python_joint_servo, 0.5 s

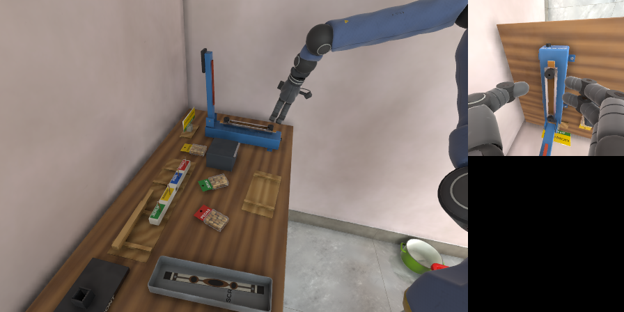R joints 37 136 -53 118 -61 8 29, 287 -898 175, 10 -34 -94, 47 85 -25, 59, tips 0 -41 167, 15 41 169, -15 40 169. Torso joints 514. Base. Camera 683 -2 679, -19 -76 -62, -98 18 7
arm.servo_j([0.646, 2.368, -0.926, 2.053, -1.070, 0.135, 0.502])
arm.gripper.move(0.059)
arm.move_thumb(0.000, -0.041, 0.167)
arm.move_index(0.015, 0.041, 0.169)
arm.move_middle(-0.015, 0.040, 0.169)
torso.move(0.514)
base.move(0.000, 0.000, 0.000)

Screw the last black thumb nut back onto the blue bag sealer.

arm.servo_j([0.727, 2.469, -0.938, 2.345, -1.017, -0.407, 0.120])
arm.gripper.move(0.060)
arm.move_thumb(0.000, -0.042, 0.168)
arm.move_index(0.015, 0.040, 0.170)
arm.move_middle(-0.015, 0.041, 0.168)
torso.move(0.513)
